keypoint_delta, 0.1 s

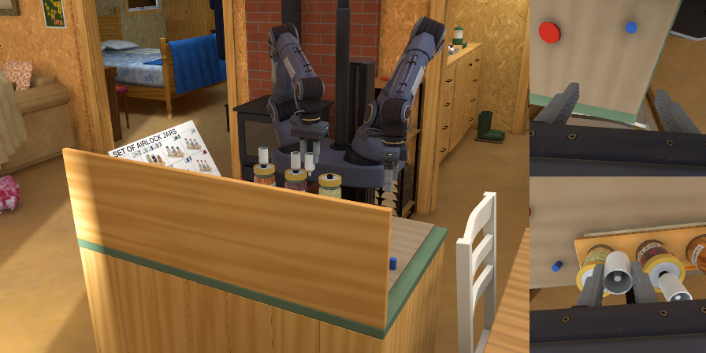R 124 562 1653, -1 100 0, -85 -1 52, 31. L 368 622 1582, 0 100 0, 37 0 93, 92. Base. Camera 783, -1 35 94, 100 3 0

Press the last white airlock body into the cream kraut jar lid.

R544483516475499518528500485 L500500500 B500500500
